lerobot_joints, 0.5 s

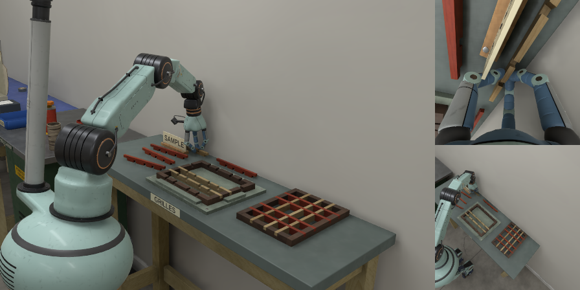R joints -29 54 56 -8 58 33, 594 316 20, 11 0 -99, 99 -2 11, 4, tips 0 -13 145, 6 7 142, -4 7 143. Torso joints 274. Base. Camera -508 -1046 633, 63 71 -32, 75 -66 3
{"j1.pos": -28.5, "j2.pos": 53.6, "j3.pos": 55.9, "j4.pos": -8.1, "j5.pos": 58.1, "j6.pos": 33.4, "grip.pos": 3, "thumb_x.pos": 0.0, "thumb_y.pos": -12.6, "thumb_z.pos": 145.0, "index_x.pos": 5.8, "index_y.pos": 7.0, "index_z.pos": 142.3, "middle_x.pos": -4.4, "middle_y.pos": 7.2, "middle_z.pos": 142.5, "t1.pos": 273.8, "forward.pos": 0.0, "left.pos": 0.0, "turn_left.pos": 0.0}

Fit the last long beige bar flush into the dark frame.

{"j1.pos": -28.6, "j2.pos": 52.6, "j3.pos": 55.9, "j4.pos": -8.0, "j5.pos": 59.0, "j6.pos": 33.3, "grip.pos": 8, "thumb_x.pos": 0.0, "thumb_y.pos": 8.4, "thumb_z.pos": 131.9, "index_x.pos": -13.3, "index_y.pos": -8.0, "index_z.pos": 126.3, "middle_x.pos": 15.6, "middle_y.pos": -8.8, "middle_z.pos": 125.5, "t1.pos": 273.8, "forward.pos": 0.0, "left.pos": -0.1, "turn_left.pos": 0.0}
